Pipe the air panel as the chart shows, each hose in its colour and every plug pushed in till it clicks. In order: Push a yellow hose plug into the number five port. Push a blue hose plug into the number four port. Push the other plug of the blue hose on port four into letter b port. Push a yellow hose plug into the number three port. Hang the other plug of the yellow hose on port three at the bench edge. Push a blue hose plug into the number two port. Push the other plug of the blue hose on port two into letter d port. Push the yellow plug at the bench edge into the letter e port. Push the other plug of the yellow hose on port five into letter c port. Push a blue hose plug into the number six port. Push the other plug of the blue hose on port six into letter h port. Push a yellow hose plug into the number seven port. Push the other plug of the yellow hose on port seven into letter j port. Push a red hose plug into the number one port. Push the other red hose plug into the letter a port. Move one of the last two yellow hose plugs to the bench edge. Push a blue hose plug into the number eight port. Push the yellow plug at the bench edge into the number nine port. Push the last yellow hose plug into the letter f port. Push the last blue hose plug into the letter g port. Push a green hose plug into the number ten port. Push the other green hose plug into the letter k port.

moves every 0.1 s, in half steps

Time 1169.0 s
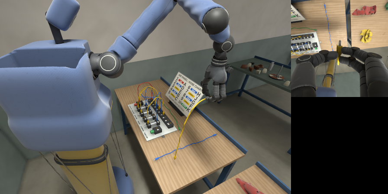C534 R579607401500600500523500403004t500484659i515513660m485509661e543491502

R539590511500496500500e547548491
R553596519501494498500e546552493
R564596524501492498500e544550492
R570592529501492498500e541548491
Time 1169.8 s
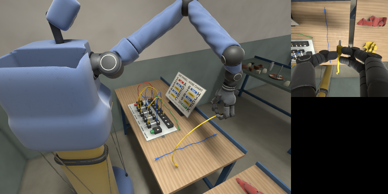C534 R606645412499600500533500406004t500484659i515513660m485509661e559508498

R585578535499492497500
R587578535500492496500e539554479
R587576535502494496500e540556475
R587578535501496498500
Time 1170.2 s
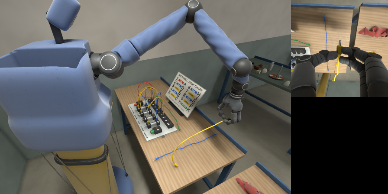C534 R625662420499600500538501408004t500484659i515513660m485509661e566518494

R585580535
R583582534500498496500
R582582533
R580584532
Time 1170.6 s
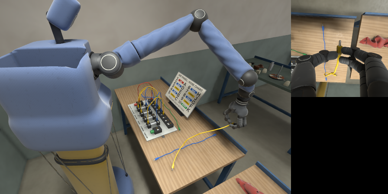C534 R642680428499600500540501408004t500484659i515513660m485509661e573529487

R576588531
R574590530
R574592530
R572594529
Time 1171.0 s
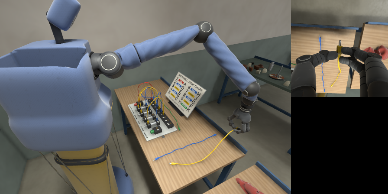C534 R658700435499600500539501408004t500484658i515513660m485509661e580543478

R570594529
R569594528
R570594529
R569592528
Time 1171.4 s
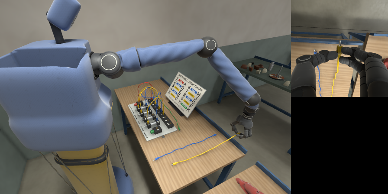C534 R673720441499600500539501408004t500484658i515513660m485509661e586562466

R561580525
R552562521
R539540516
R528522511
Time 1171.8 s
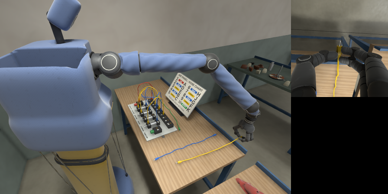C534 R685735446499600500539501408004t500484658i515513660m485509661e588580455

R514506503
hold
hold
hold
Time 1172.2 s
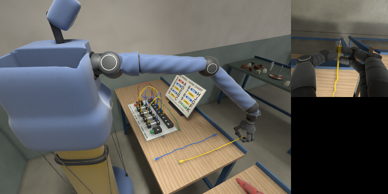C534 R687736447500600500539500408004t500484658i515513660m485509661e588583453

R496496498500500500500
Rt500505497i500497498m500497497
Rt500496499i500506499m500508498
Rt500489501i500512500m500516499
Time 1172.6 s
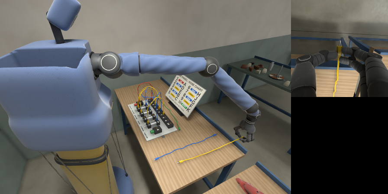C534 R687737447500600500539500408006t500484658i515514660m485510660e588584453

Rt500487502i500513500m500517500
Rt500492501i500508501m500511501
Rm500504500
hold
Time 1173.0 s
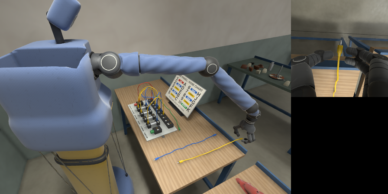C534 R687737447500600500539500408031t500473659i515526660m485526660e588584453

hold
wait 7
R494492498
R495482496
R497470492
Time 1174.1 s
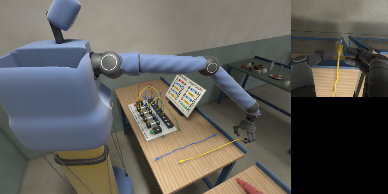C534 R687735446500600500539500408031t500472659i515526660m485526660e588583453

R497458481
R496454468
R487462458
R481476451
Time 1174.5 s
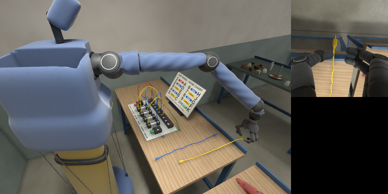C534 R686728441500600500539500408031t500472659i515526660m485526660e588578456

R484484459
R486492471
R491496485
hold
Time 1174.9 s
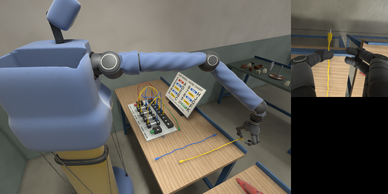C534 R684727435500600500539500408031t500472659i515526660m485526660e588577456

hold
R496496498
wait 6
R497496501
R497496503
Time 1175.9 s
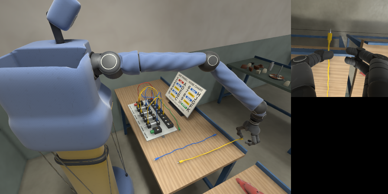C534 R684727435500600500539500408031t500472659i515526660m485526660e588577456

hold
hold
hold
R483486506t500501500i500499500m500499500
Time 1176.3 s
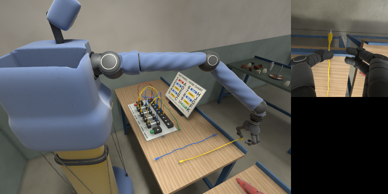C534 R684727435500600500539500408031t500472659i515526660m485526660e588577456

R464478514
R439474527
R416482537
R394488550
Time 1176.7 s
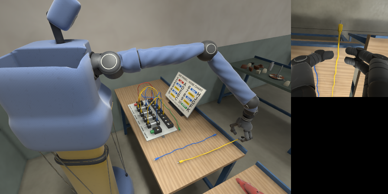C534 R670723441500600500539500408029t500473659i515525660m485525660e586564467

R376494555e479442573
R370498560
R371504558
R386508551
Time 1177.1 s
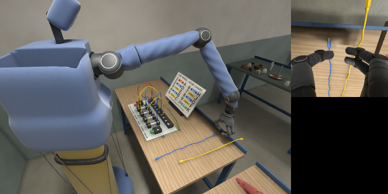C534 R644724454501600500539500408029t500473659i515525660m485525660e580550483

R408510540
R433512527
R456512517
R478508506
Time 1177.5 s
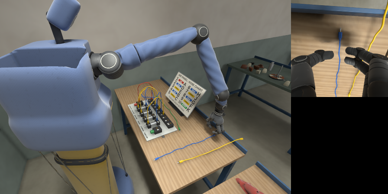C534 R633726459500600500539500408029t500473659i515525660m485525660e578546489

R491500501500500500500
hold
hold
hold
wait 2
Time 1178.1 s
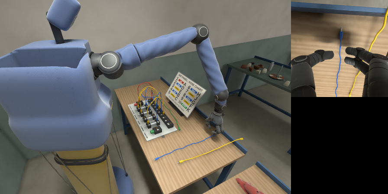C534 R632727460500600500539500408029t500473659i515525660m485525660e578546489

R499496497
hold
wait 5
R510510502
R522526505
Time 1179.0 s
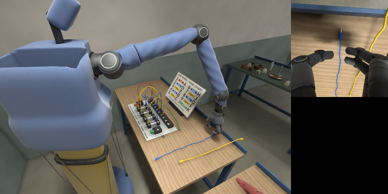C534 R633728460500600500539500408029t500473659i515525660m485525660e578546489

R532542506500498500500
R533552509
R527560509500498500500
R517562505e524560436
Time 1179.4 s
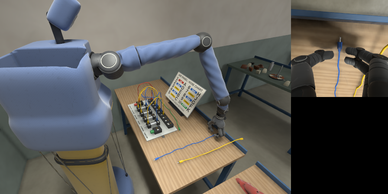C534 R640740462499600500540500409029t500473659i515525660m485525660e582556482

R506548500501498498500e520550439
R499532502e514542460
R498516499
R496510498
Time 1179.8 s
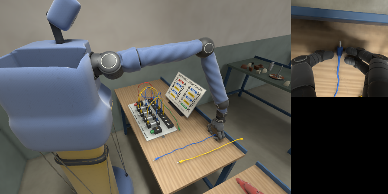C534 R641747462500600500541500409029t500473659i515525660m485525660e584562475

R496504498500500500500
hold
R497504497
hold
Rt500503501i500496501m500496501
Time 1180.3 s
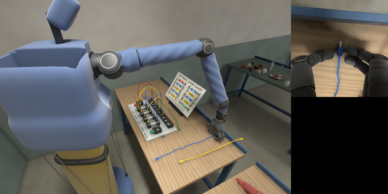C534 R641747462500600500541500409028t500474658i515525660m485525660e585563474

Rt500504501
Ri500496500m500496500
Rt500503500i500495500m500495500
Rt500503500i500495500m500495500
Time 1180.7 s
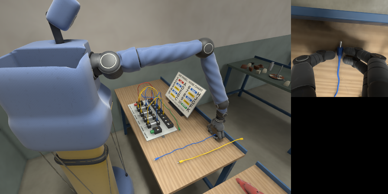C534 R641747463500600500541500409019t500478658i515519659m485519660e585563474

hold
Rt500503501i500496501m500496501
Rt500503501i500496501m500496501
Rt500503501i500496501m500496501
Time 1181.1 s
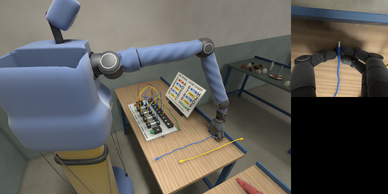C534 R641747462500600500541500409012t500480658i515515660m485515660e585563474

Rt500499500i500500501m500495500
Ri500501500m500495500
Rm500495500
Rt500499501
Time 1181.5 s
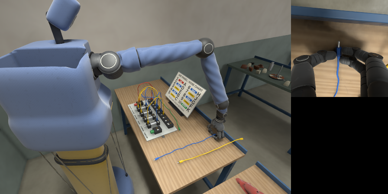C534 R641747462500600500541500409010t500480658i515514659m485510659e585563474

Rm500496501
Rt500502500i500500501m500499500
Rt500504499i500498499m500498499
hold
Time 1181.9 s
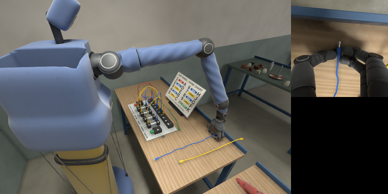C534 R641747462500600500541500409009t500481658i515515659m485510659e585563474

Rt500504499
Ri500497499
hold
Rt500505499i500496499m500496499
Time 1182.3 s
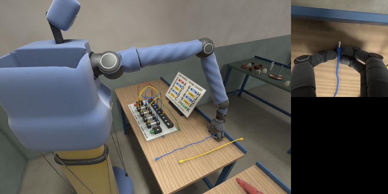C534 R641747462500600500541500409008t500481657i515514659m485510659e585563474

hold
hold
Rt500506498i500495499m500495498
hold
hold
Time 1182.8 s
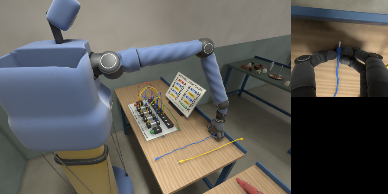C534 R641747462500600500541500409008t500482658i515514659m485510659e585563474

R497502497
R497498497t500503499i500497499m500497499
R497492497
R497484497
R496478498
R496482498i500497499
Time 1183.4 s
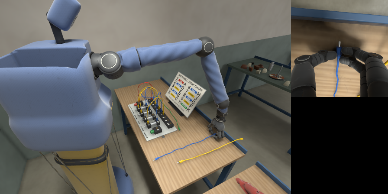C534 R641745462500600500541500409008t500482658i515514660m485510660e584561476

R496490498
hold
Rt500503499
R499496497t500504499i500497499m500496499
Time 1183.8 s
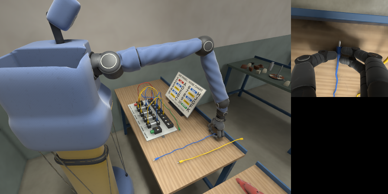C534 R641744462500600500541500409007t500482658i515513660m485510660e584560476

R501484498t500504498m500496498
R504468502t500505498i500496499m500495498
R516454509i500495498m500494497
R532448517t500506497
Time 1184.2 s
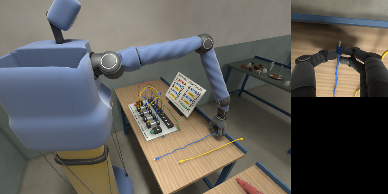C534 R642739463500600500541500409006t500483658i515513660m485509660e583557479

R558452528500502500500m500493497
R580462537t500507497i500494498
R594484540i500494497m500493496
R597500544t500508496i500493497m500492496
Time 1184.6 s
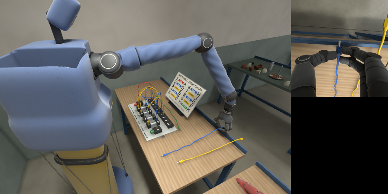C534 R658732470499600500540500409005t500483658i515512660m485509661e583558477

R584514538
R567520532501502498500t500509496i500493496m500491495
R546520521e513576447
R527514513e512566449
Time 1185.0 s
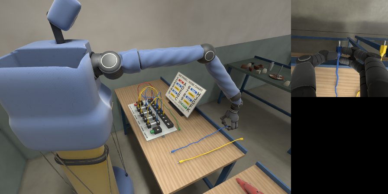C534 R673737477499600500539500408005t500484658i515512660m485509661e586571469

R510506506
hold
hold
hold
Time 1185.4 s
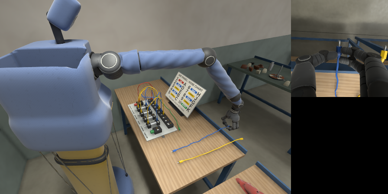C534 R676738479500600500539500408005t500484658i515512660m485509661e587574466

hold
hold
R491492494
R490490494
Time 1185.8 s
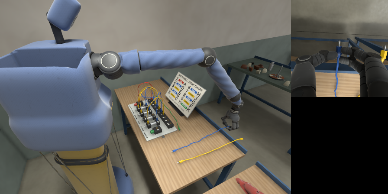C534 R676738478500600500539500408005t500484658i515512660m485509661e587574466

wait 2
R493494497
hold
Rm500492495
Rt500502498i500500498m500500497
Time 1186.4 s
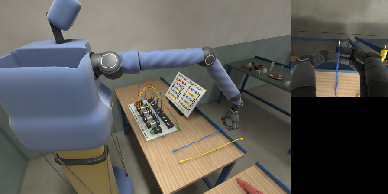C534 R675738478500600500539500408005t500484658i515512660m485509661e587573467

Rt500493501i500509499m500511499
Rt500489501i500513500m500516499
Rt500489501i500512501m500515500
Rt500494500i500507501m500508500
